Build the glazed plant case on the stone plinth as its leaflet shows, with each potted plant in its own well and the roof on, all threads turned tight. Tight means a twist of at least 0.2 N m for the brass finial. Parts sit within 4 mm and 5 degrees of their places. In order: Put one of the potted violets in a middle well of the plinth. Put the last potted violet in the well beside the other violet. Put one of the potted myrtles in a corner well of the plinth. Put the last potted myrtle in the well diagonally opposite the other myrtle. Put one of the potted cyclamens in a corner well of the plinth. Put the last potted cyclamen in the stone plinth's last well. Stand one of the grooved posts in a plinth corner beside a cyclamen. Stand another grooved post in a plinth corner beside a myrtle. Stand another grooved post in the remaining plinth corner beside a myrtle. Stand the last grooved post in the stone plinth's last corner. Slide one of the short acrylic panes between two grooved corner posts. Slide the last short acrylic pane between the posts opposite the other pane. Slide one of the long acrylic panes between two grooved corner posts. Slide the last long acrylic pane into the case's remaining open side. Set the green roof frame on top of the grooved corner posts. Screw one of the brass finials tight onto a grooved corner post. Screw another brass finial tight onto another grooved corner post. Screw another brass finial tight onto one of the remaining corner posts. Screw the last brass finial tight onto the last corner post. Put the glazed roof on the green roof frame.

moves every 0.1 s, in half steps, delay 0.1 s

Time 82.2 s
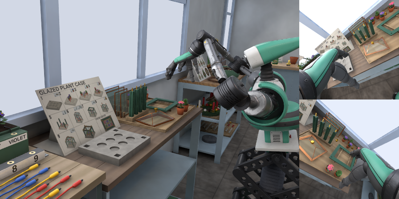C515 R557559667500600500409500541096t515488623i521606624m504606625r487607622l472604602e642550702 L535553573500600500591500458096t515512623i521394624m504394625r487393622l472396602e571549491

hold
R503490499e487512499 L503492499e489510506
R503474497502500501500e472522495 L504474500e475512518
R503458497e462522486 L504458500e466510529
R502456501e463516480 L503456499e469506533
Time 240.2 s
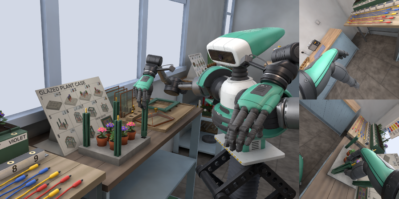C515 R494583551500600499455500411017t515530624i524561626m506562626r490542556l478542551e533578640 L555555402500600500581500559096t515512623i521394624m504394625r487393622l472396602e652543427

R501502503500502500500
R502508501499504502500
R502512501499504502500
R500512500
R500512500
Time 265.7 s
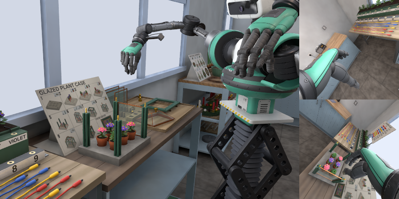C515 R477546562493600493454490412013t515533624i524561626m506561626r490541566l479539559e550491644 L556514402499600500581501559096t515512623i521394624m504394625r487393622l472396602e653499423

L500498500
hold
hold
hold
R501498503
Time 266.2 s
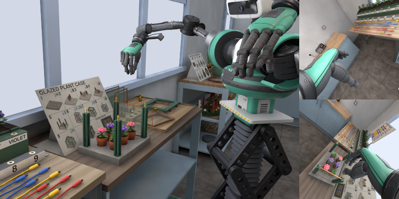C515 R476546562493600493454491412013t515533624i524561626m506561626r490541566l479539559e550492644 L555514402500600500581500559096t515512623i521394624m504394625r487393622l472396602e653499423

R500498506500502500500
R500498511503502499500
R502496516506504500500e510488502
R503496523508506501500e514484502
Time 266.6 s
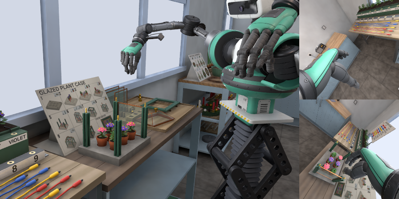C515 R476546564494600494453492412013t515533624i524561626m506561626r490541566l479539559e551492644 L555514402500600500581500559096t515512623i521394624m504394625r487393622l472396602e653499423

R505494530508508501500e518482503
R504494536509510499500e523486507
R504492543510512502500e527484509
R506494548513512501500e530484510
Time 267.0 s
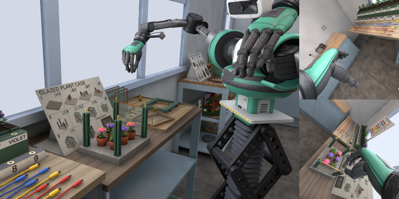C515 R477545570493600500448496415013t515533624i524561626m506561626r490541566l479539559e554489645 L556514402500600500581500559096t515512623i521394624m504394625r487393622l472396602e653499423

R508492553513514501500e535482510
R510490560513518501500e538482512
R512490566513520501500e542484513
R515490567511520500500e547486513
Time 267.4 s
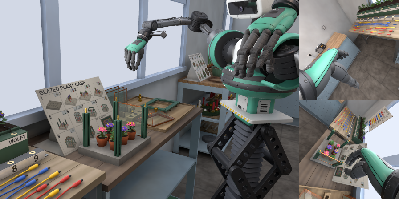C515 R479544582492599509439502421013t515533624i524561626m506561626r490541566l479539559e561486647 L555514402500600500581500559096t515512623i521394624m504394625r487393622l472396602e653499423

R518492570511522500500e548490514
R520492571510524502500e550496514
R522492572508526501500e552498515
R525496571506526500500e552502515
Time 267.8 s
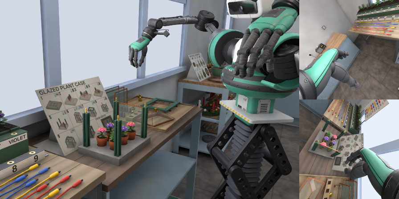C515 R483543596493598516427506431013t515533624i524561626m506561626r490541566l479539559e571485651 L556514402500600500581500559096t515512623i521394624m504394625r487393622l472396602e653499423

R526498567504526500500e552508515
R530500564503526499500e552512515
R532506559501526498500e552518515
R532506554498526499500e550524516
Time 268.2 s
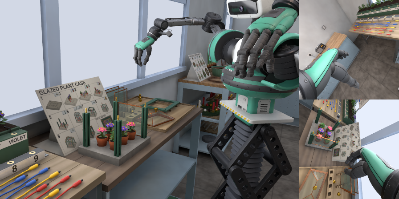C515 R488543609496598519416507446013t515533624i524561626m506561626r490541566l479539559e582486654 L556514402500600500581500559096t515512623i521394624m504394625r487393622l472396602e653499423

R531510545496524500500e546530515
R530512538496522500500e541534515
R528516531496520500500e536538513
R525516523494520500500e531540513
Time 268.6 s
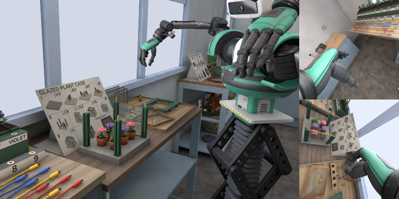C515 R495545617499599516409506459013t515533624i524561626m506561626r490541566l479539559e592492657 L556514402500600500581500559096t515512623i521394624m504394625r487393622l472396602e653499423

R524518516492518499500e528542512
R522516509492516499500e524540510
R520518504492514499500e520540508
R515516500491512501500e517540507
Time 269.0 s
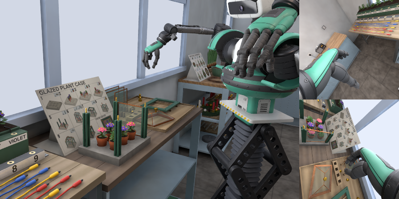C515 R499548620500599511405503470013t515533624i524561626m506561626r490541566l479539559e598500659 L556514402500600500581500559096t515512623i521394624m504394625r487393622l472396602e653499423

R512516496491510501500e513538505
R511512494491508501500e509536504
R509512493494508500500e507534505
R506510490494506500500e503528503
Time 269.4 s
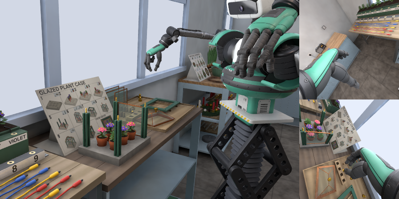C515 R502551619500600504403501477013t515533624i524561626m506561626r490541566l479539559e601508660 L556514402500600500581500559096t515512623i521394624m504394625r487393622l472396602e653499423

R506508492496504500500e506520502
R506508492496504500500e504522502
R503502493e504514502
R500504494497502501500e502508501
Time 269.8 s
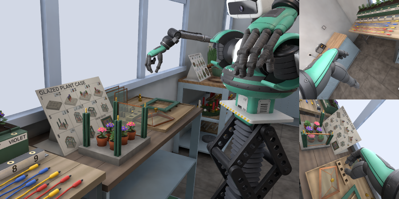C515 R503553617500600501402500480013t515533624i524561626m506561626r490541566l479539559e602513661 L556514402500600500581500559096t515512623i521394624m504394625r487393622l472396602e653499423

Re502506501
hold
hold
hold
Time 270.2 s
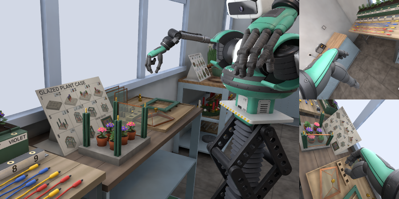C515 R503553616500600500402500481013t515533624i524561626m506561626r490541566l479539559e602514661 L556514402500600500581500559096t515512623i521394624m504394625r487393622l472396602e653499423

hold
R487500510
R472500521
R458500534
R452500538
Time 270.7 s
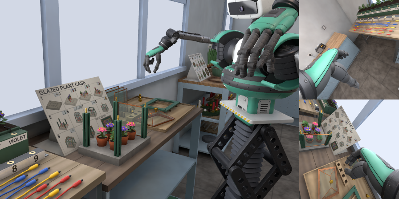C515 R499553619500600500402500481013t515533624i524561626m506561626r490541566l479539559e600514661 L556514402500600500581500559096t515512623i521394624m504394625r487393622l472396602e653499423

R455500535
R468500526500500500500
R484498513
hold
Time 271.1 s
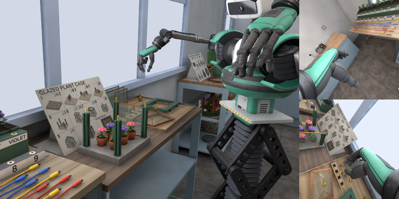C515 R491554625500600500402500480013t515533624i524561626m506561626r490541566l479539559e594514662 L555514402500600500581500559096t515512623i521394624m504394625r487393622l472396602e653499423

hold
hold
hold
R500504500 L499502502
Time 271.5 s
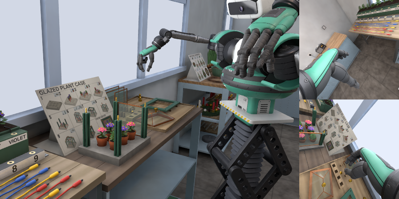C515 R491553625500600500402500481013t515533624i524561626m506561626r490541566l479539559e594514662 L556514402500600500581500559096t515512623i521394624m504394625r487393622l472396602e653499423

R500512500e501502498 L498512499e500510500
R500526500e501506498 L498524499e499524502
R498538499e502518496 L498540499e499540502
R498548499e502524496 L500548500e500546504
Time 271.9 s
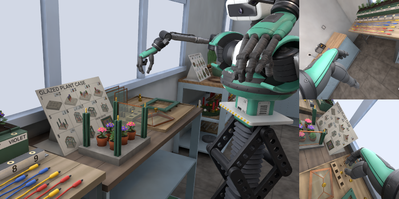C515 R491557625500600500402500481013t515533624i524561626m506561626r490541566l479539559e594514662 L555517402500600500581500559096t515512623i521394624m504394625r487393622l472396602e653501423

R498554499500500500500e502522494 L498554499e502546505
R500550500e502524494 L498550499e500544504
R500546500e502526494 L500546500e498544504
R500542500e502528494 L500542500e498542504
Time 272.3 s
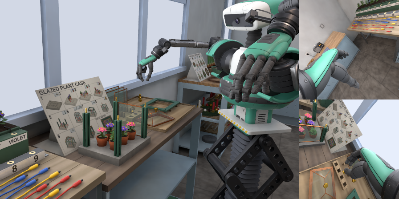C515 R491568625500600500402500481013t515533624i524561626m506561626r490541566l479539559e594519661 L555528402500600500581500559096t515512623i521394624m504394625r487393622l472396602e654510424

R500540500e500528494 L500540500e498540506
R500540500e500530494 L500542500e496542505
R500544500e500530494 L500544500e498544506
R500542500e500528494 L500542500e496544505
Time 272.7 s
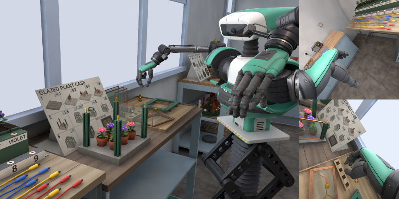C515 R491577625500600500402500481013t515533624i524561626m506561626r490541566l479539559e595525660 L555537402500600500581500559096t515512623i521394624m504394625r487393622l472396602e653518425

R500540500e500528494 L500540500e496542505
R500538500e500528494 L500536500e496542505
R500540500e499526491 L500540500e498540506
R500538500e501526492 L500538500e497540507
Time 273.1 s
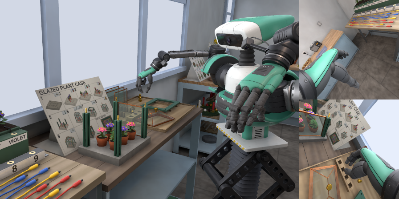C515 R491585625500600500402500481013t515533624i524561626m506561626r490541566l479539559e595531658 L555545402500600500581500559096t515512623i521394624m504394625r487393622l472396602e653527426

R500540500e500526489 L500540500e497542507
R500538500e503528488 L502538501e497546507
R502534501e503528488 L502536501e495548507
R502522501e505528487 L504524500e494544504
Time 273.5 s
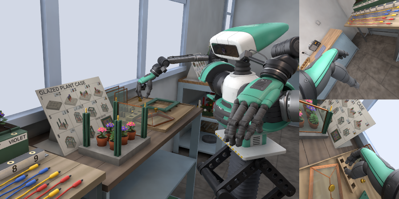C515 R491593625500600500402500481013t515533624i524561626m506561626r490541566l479539559e595536656 L555553402500600500581500559096t515512623i521394624m504394625r487393622l472396602e653536427

Re506514492
hold
hold
hold
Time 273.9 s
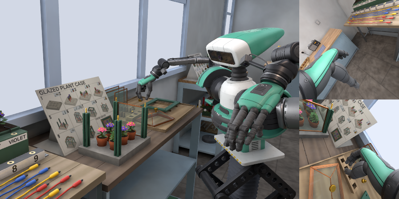C515 R491594625500600500402500481013t515533624i524561626m506561626r490541566l479539559e596539654 L555555402500600500581500559096t515512623i521394624m504394625r487393622l472396602e652542428

hold
hold
R497494503500502500500
R491484507500504500500
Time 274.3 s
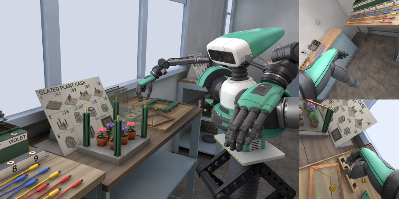C515 R491595625500600500402500481013t515533624i524561626m506561626r490541566l479539559e596539655 L555555402500600500581500559096t515512623i521394624m504394625r487393622l472396602e652542428

R478482517499510502500
R464488528499518502500
R447490543501526503500
R435486553501532503500
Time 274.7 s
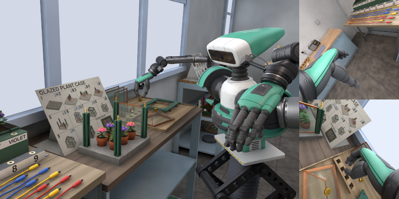C515 R486592630499600500401499490013t515533624i524561626m506561626r490541566l479539559e593539655 L556555402500600500581500559096t515512623i521394624m504394625r487393622l472396602e652542428

R428484559501536503500
R425482560501538503500
R425482560503538503500
R425482560502538505500
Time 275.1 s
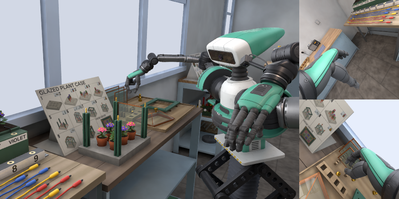C515 R472588641498600500401498514013t515533624i524561626m506561626r490541566l479539559e582541657 L555555402500600500581500559096t515512623i521394624m504394625r487393622l472396602e652542428

R429484555502536505500
R438486550500532504500
R453494539501526503500
R467502527502518501500
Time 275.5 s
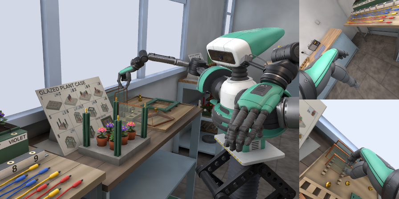C515 R458585652496600501407496537013t515533624i524561626m506561626r490541566l479539559e568551658 L555555402500600500581500559096t515512623i521394624m504394625r487393622l472396602e652542428

R481514514502510501500
R493520506
R499516502
hold
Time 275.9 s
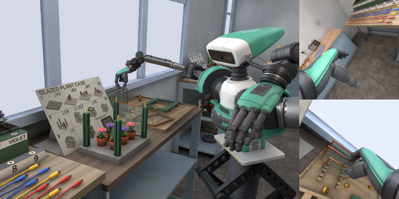C515 R455588655496600501410496543013t515533624i524561626m506561626r490541566l479539559e563557658 L555555402500600500581500559096t515512623i521394624m504394625r487393622l472396602e652542428

hold
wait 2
R502502501
R502506501
R500512500
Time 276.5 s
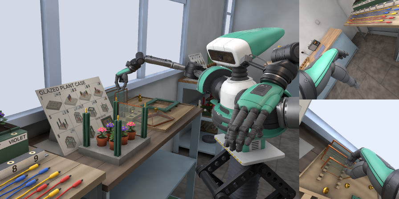C515 R455589655496600502410496543013t515533624i524561626m506561626r490541566l479539559e563556658 L555555402500600500581500559096t515512623i521394624m504394625r487393622l472396602e652542428

R498514499
R500512500
R500510500
R500512500
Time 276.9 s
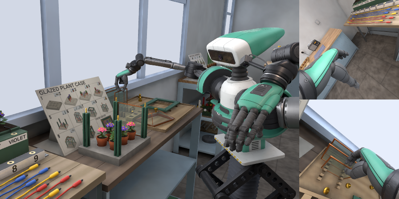C515 R455592655496600502410496543013t515533624i524561626m506561626r490541566l479539559e563556658 L555555402500600500581500559096t515512623i521394624m504394625r487393622l472396602e652542428

R500512500
R500510500
R500506500
hold
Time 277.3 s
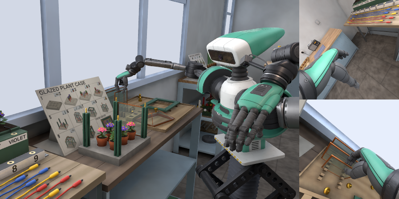C515 R455594655496600502410496542013t515533624i524561626m506561626r490541566l479539559e564555658 L555555402500600500581500559096t515512623i521394624m504394625r487393622l472396602e652542428

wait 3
Rt500503500i500495500m500495500
Rt500504500i500494500m500494500
Rt500504500i500494499m500494499
Rt500504500i500494499m500494499
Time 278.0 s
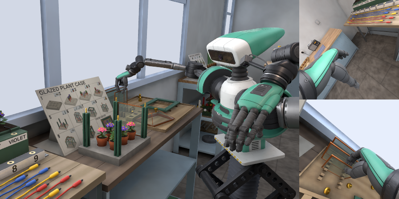C515 R455594655496600502410496543007t515535624i524557626m506557626r490541566l479539559e564555658 L555555402500600500581500559096t515512623i521394624m504394625r487393622l472396602e652542428

Rt500504500i500495500m500495500
Rt500502500i499500500m500500499
Rt501510496i498497498m500497497r500500498l500500499
Rt502518492i498493496m500494495r500500497l501500497
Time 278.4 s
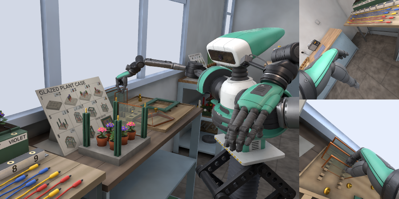C515 R455594655496600502410496543001t515537625i524553626m506553626r490541566l479539559e564555658 L555555402500600500581500559096t515512623i521394624m504394625r487393622l472396602e652542428

Rt503520492i498491496m499491496r500500497
Ri498490496m499491496r500500497l501501497
Rr500500497
Rr500500497l500500498
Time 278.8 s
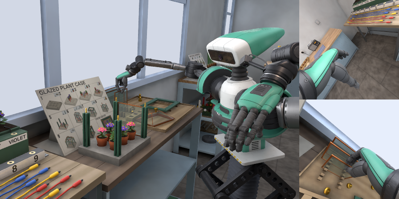C515 R455594655496600502410496543000t515540624i524553625m506553625r490541563l479539556e564555658 L555555402500600500581500559096t515512623i521394624m504394625r487393622l472396602e652542428

Rr500500497l500500498
R500498500
R500484500r500501497l500501498
R500464500
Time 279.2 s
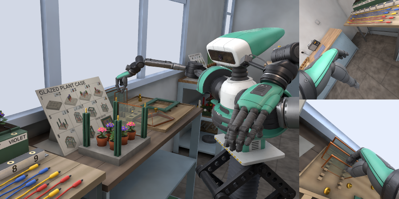C515 R455594655496600502410496543000t515539624i524553625m506553625r490540559l479540553e564555658 L555555402500600500581500559096t515512623i521394624m504394625r487393622l472396602e652542428

R501438498
R500418496r499501499l500501499
R498406484502496501500
R495406470500490500500e438552478
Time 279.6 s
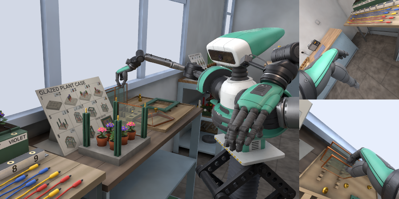C515 R455583655496600502410495543000t515539624i524553625m506553625r490542557l478541552e561558657 L555555402500600500581500559096t515512623i521394624m504394625r487393622l472396602e652542428

R491410449501484498500r500501499e421540467 L500500500
R489412433501478498500e414526458
R487420417502474501500
R486428410500472500500
